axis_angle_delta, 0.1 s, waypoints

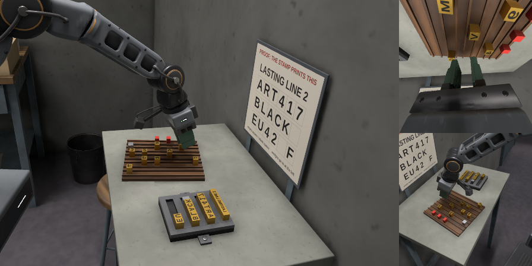R 562 275 933, 32 9 -94, -34 94 -3, 23. Camera 512 -533 1369, 9 89 -45, 99 -6 8

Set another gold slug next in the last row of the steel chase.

position: 0.1 4.6 -0.4; rotation: 0.15 -0.21 -0.97 16.2
